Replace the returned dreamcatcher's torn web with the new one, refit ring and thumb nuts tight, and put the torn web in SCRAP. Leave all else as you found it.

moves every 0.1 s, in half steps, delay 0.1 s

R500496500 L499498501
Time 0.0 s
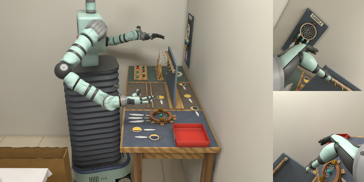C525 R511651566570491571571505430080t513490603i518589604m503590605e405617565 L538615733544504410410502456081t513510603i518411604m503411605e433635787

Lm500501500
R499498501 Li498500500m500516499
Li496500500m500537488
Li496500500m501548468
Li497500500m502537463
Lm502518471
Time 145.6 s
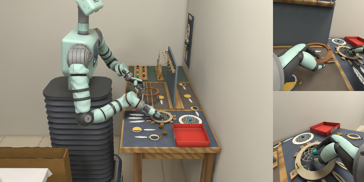C525 R533691580571560538547500412015t513520604i513559605m505536563e432673542 L506678631518567428403501476006t512475605i513449605m505463554e452662727

R500498500
hold
R498498500
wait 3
Rt500505500i500496500
hold
Ri500495500
Rt500504500i500495500 Lt501493498
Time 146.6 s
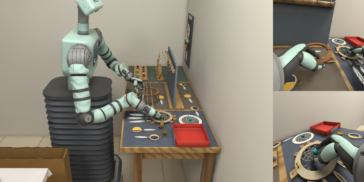C525 R534692581571560537547500412014t513521604i513559605m505536562e432673542 L506678631518567428403500476006t512475605i513449605m505463554e452662727

Rt500503500i500495500
Rt500503500i500495500
Rt500503500i500494500
Rt500499500i500494500
Rt500501500i500497499
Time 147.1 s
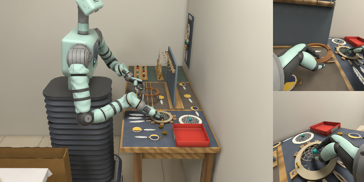C525 R534692581571560537547500412007t513525604i513554606m505536562e432673542 L506678631518567428403500476005t513474604i513449605m505463554e452662727

Rt501506498i501493497m500500499
Rt501512497i502489496m500500497
Rt501515495i502487495
R498494500t501510497i501492497m500500497
R498488500t500506499i500495499m500500497
R498482500
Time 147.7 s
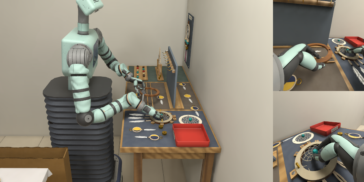C525 R534692581571560538547500412005t513526604i513551605m505537560e432673542 L506678631518567428403500476005t513474604i513449605m505463554e452662727

R498476500m500500497
R498472498i501494498
R500468500
R503464493
R509462484e517496491
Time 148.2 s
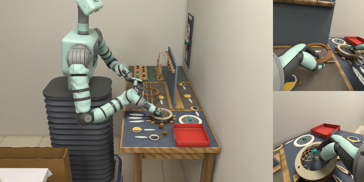C525 R534686581571560538547500412006t513526605i513552605m505537556e432673543 L506678631518567428403500476005t513474604i513449605m505463554e452662727

R522470466e524488475
R539486442e526480463
R548496427e528474454
R549500422t501506498i501494498m500501499e530472452
R552498424t501508498i501492498m500501498e531470456
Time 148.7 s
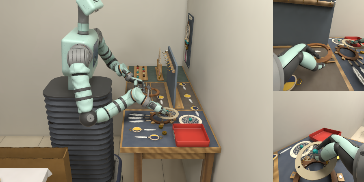C525 R541681571571560538547500412006t513526605i513552605m505537556e438669535 L506678631518567428403500476005t513474604i513449605m505463554e452662727

R552498424t501509497i501491497e532466460
R550498424t501511497i502490497m500500498e530466464
R550498424t501512496i502488496e533466468
R548500427t501513496i502487496e534466472
R545500431e532468476
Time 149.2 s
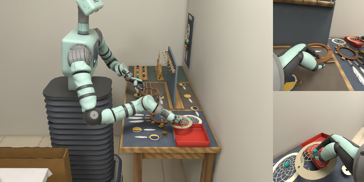C525 R557682547571560538547500412006t513526604i513552605m505538553e446660524 L506678631518567428403500476005t513474604i513449605m505463554e452662727

R538498440e529472483
R529496456e525480490
R516496475e515488495
R504496489t501510497i502489497
Rt501506498i501493498
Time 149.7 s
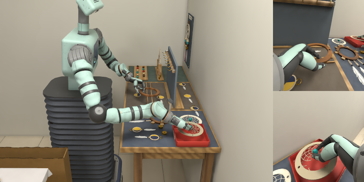C525 R567682533571560538547500412005t513527604i513552605m505537553e453653519 L506678631518567428403500476005t513474604i513449605m505463554e452662727

R498496502500502500500t501505498i501494498
Rm500500501
Ri501495498
Rt500506499
R496510501
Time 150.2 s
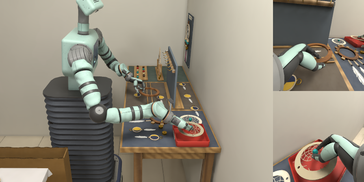C525 R567682533571560537546500411006t513526604i513552605m505537554e453653520 L506678631518567428403500476005t513474604i513449605m505463554e452662727

R496534501
R496546501
R498544500
R498530500
R496510501
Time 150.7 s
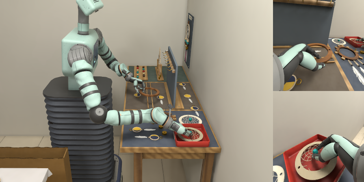C525 R567691532571560537547500411006t513526604i513552605m505537554e453657523 L506678631518567428403500476005t513474604i513449605m505463554e452662727

R496500501
hold
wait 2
Rt500504499i500496499m500500501
Rt500501500i500499500m500500501
Rt500499500i500501500m500500499
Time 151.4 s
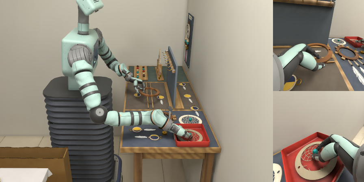C525 R567693532571560537546500411006t513526604i513552605m505537554e453657524 L506678631518567428403500476005t513474604i513449605m505463554e452662727

Rt500499500i500501500m500500499
Rt500498500i500502500
Rt500497500i500502500
Rt500494500i500506500m500500502
Rt500492500i500508500m500499504
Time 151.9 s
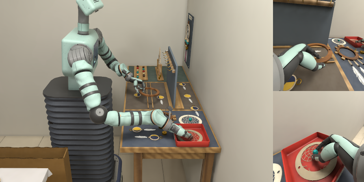C525 R567693532571560537546500411010t512523604i513555605m505537554e453657524 L506678631518567428403500476005t513474604i513449605m505463554e452662727

Rm500499506
Rm500499506
Ri500502500
Rm500500503
R498494500
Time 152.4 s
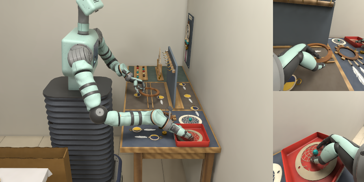C525 R567693532571560537546500411021t512516604i513563605m505536561e453657524 L506678631518567428403500476005t513474604i513449605m505463554e452662727

R498484500
R498472502e504486487
R499452504500498500500
R500440512
R504456548
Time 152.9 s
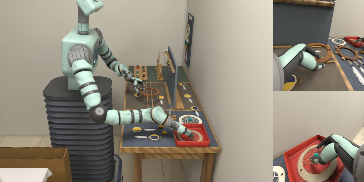C525 R567688533571560538547500412021t512516604i513563605m505536562e453655521 L506678631518567428403501476005t513474604i513449605m505463554e452662727

R509478584500498498500
R511490600500498498500e527526548
R512498603e530524554
R511506600500498500500e527524560
R508512592502496498500e523520559
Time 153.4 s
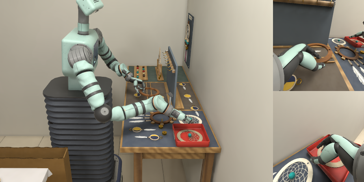C525 R570682554570560538548500412021t512516604i513563605m505536562e458659531 L506678631518567428403500476005t513474604i513449605m505463554e452662727

R505516572
R503512550
R500506524500498500500
R499500506
hold
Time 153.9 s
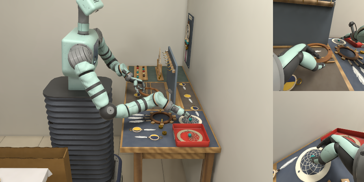C525 R572686571570559540550500413021t512516604i513563605m505536562e462663542 L506678631518567428403500476005t513474604i513449605m505463554e452662727

hold
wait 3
R498498498
R497498496
hold
hold
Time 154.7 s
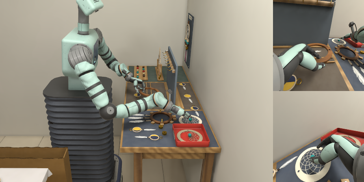C525 R572686571570559540550500413021t512516604i513563605m505536562e462663542 L506678631518567428403500476005t513474604i513449605m505463554e452662727

hold
R503508504t501502500i500498500
R509522505t501507499i501494499m500500499
R509526506t500502500i500499500m500501500
R509524506t500506499i500494499m500500499
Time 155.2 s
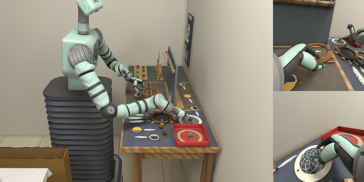C525 R573690571570559540550500413016t513519604i513560605m505536562e463663543 L506678631518567428403500476005t513474604i513449605m505463554e452662727

R509518506t499498500i499501500m500500501
R507514507t500499500
R505508503
hold
R498498500
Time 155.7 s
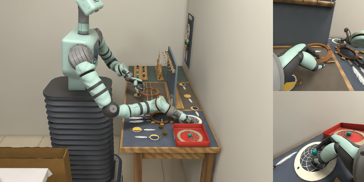C525 R576695573570559540550500413017t513519604i513560605m505536562e465663547 L506678631518567428403500476005t513474604i513449605m505463554e452662727

R498498500
hold
Rt499499501
Rt499501500i500499500
Rt499504500i500496500
Rt499505500
hold
Rt499504500i500496500
Rt499504500
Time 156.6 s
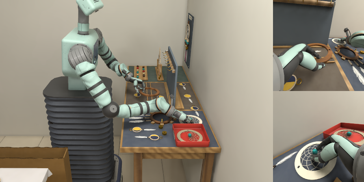C525 R575695573570559540550500413012t513522605i513557605m505536562e465663547 L506678631518567428403500476005t513474604i513449605m505463554e452662727

Rt499504500i500496500
Rt499505500i500496500
Rt499505500i500496500
Rt499502499i500498499
Rt500507498i501494498m500500499
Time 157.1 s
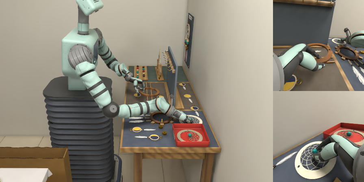C525 R575695573570559540550500413006t513526605i513554606m505536562e465663547 L506678631518567428403500476005t513474604i513449605m505463554e452662727

Rt500512496i502489496m500500497
R498496500t500509497i501491498
R498490500t500505498i501495499m500500497e505494495
R498478500m500500497e505494491
R498460500e505496491
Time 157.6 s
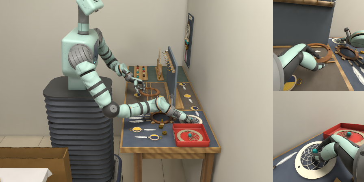C525 R575694573570559540550500413005t513527604i513553605m505536559e465663546 L506678631518567428403500476005t513474604i513449605m505463554e452662727

R492446501500502500500m500500497e501498492
R465450506e478510490
R435464511e452522490
R415480515500502498500t500506498i500494498m500501498e438530495
R407494516t501508498i501492498e429530498
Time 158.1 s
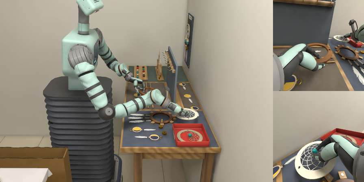C525 R566683574570559539549500413005t513527604i513553605m506537556e460665543 L506678631518567428403500476005t513474604i513449605m505463554e452662727

R406500519500502500500t501509497i501491497m500500498e427528501
R406502519t501511497i502490497m500500498e425524503
R409502516500502500500t501512496i502489496e426520505
R418502517500502500500i502488496m500501499e432516506
R439508513500502500500t501512496e450510505
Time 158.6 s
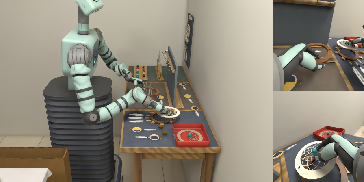C525 R541683579571559538547500412004t513528604i513552605m506537553e439672543 L506678631518567428403500476005t513474604i513449605m505463554e452662727

R463512507e468506502
R480508503t501510497i501490497e484502501
Rt501506499i501494499e496500501
Rt501505499i501496499
Ri501495499m500499501
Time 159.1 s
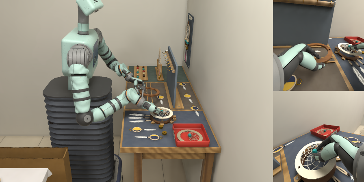C525 R534685580571559537546500411005t513527604i513553605m506538553e431674544 L506678631518567428403500476005t513474604i513449605m505463554e452662727

hold
Rm500499502
hold
hold
R496502501502504498500
R494506501504506497500
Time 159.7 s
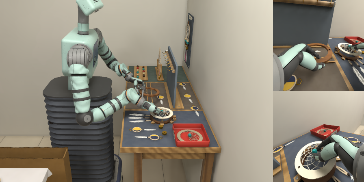C525 R534685580571559537546500411005t514527604i513553605m506537555e431674544 L506678631518567428403500476005t513474604i513449605m505463554e452662727

R496506503502504500500
R498504502
R498502500
R496502501
hold
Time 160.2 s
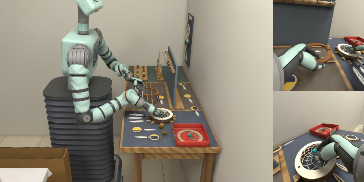C525 R533687580573558536544501410005t514527604i513553605m506537555e430674546 L506678631518567428403500476005t513474604i513449605m505463554e452662727

R496500499
hold
R500500498
hold
R500500500
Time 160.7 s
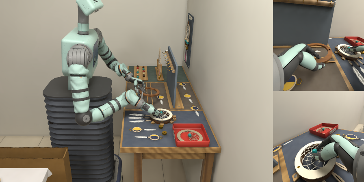C525 R533688580573558536544501410005t514527604i513553605m506537555e429674545 L506678631518567428403500476005t513474604i513449605m505463554e452662727

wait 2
R498498500
hold
R498498500
R498502500
R498508500
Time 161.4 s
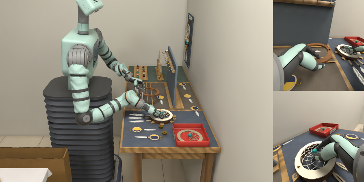C525 R533689580573558536544501410005t514527604i513553605m506537555e429674545 L506678631518567428403500476005t513474604i513449605m505463554e452662727

R498508500
R498506500
R498504500
R498502500
hold
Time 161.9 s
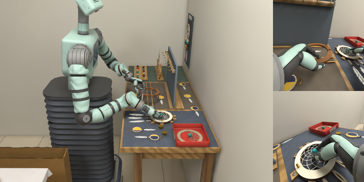C525 R533691580573558536544501410005t514527604i513553605m506537555e429674546 L506678631518567428403500476005t513474604i513449605m505463554e452662727

hold
hold
Rt500502499i500497499
Rt500499500i500499500
Ri500501500
Rt500499500i500502500
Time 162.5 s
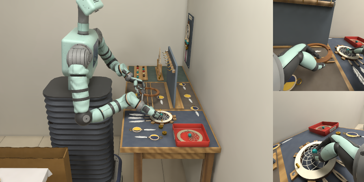C525 R533692580573558536544501410006t513526604i513553605m506537555e429674546 L506678631518567428403500476005t513474604i513449605m505463554e452662727

Rt500498500i500503500
Rt500497500i500503500
Rt500491500i500508500m500500502
Rt500491500m500500505
Rm500500505
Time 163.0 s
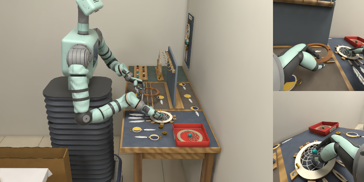C525 R533692580573558536544501410015t513521604i513559605m506537556e429674546 L506678631518567428403500476005t513474604i513449605m505463554e452662727

Rm500500505
hold
hold
R498490500m500500501
R498478500e508498497
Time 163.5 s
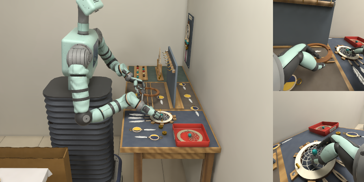C525 R533692580573558536544501410021t513516604i513563605m506537561e429674546 L506678631518567428403500476005t513474604i513449605m505463554e452662727

R492466489e502496486
R483456473500496500500
R477456449500494500500 L503498483500502500500
R474462423500494498500e469468426 L512500455
R476464409500492498500e466454411 L520504429500502500500
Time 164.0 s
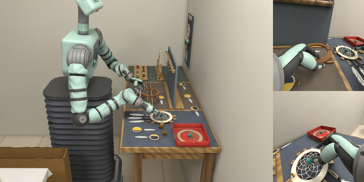C525 R529682572572558538546501411022t513515604i513563605m506537562e426672539 L507678629518567428403500476005t513474604i513449605m505463554e453663725

R480468408500492498500e466446413 L525506410502504500500t499493498
R482474422500494498500e469446426 L528506404502504500500t499491498i501508498
R486480442500494498500 L529506401502504500500t500490497i502509497
R490486465 L528506404t501488496i502511496m500499499e539498410
R494492487500498500500 L527506410500504498500t501488496i502513495e538490416
